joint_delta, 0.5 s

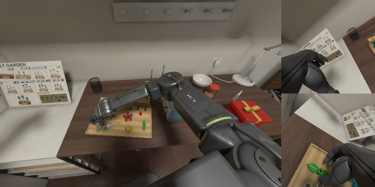R joints 80 14 -106 93 52 -42 45, 483 100 46, 0 0 -100, 60 80 0, 31, tips 12 18 105, 20 61 105, 6 61 105, -8 34 55, -18 32 50. L joints 156 77 -132 119 88 -74 40, 459 337 353, 0 0 -100, -100 0 0, 81, tips 13 10 103, 18 -89 104, 3 -90 105, -11 -90 102, -24 -88 86. Torso joints 671. Base. Head -21 46. Camera 129 -27 593, 65 -25 -72, -35 -93 0

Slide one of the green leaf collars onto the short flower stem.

R466490496476456504524501t500500500i500500500m500500500r500500500l500500499 B500500500
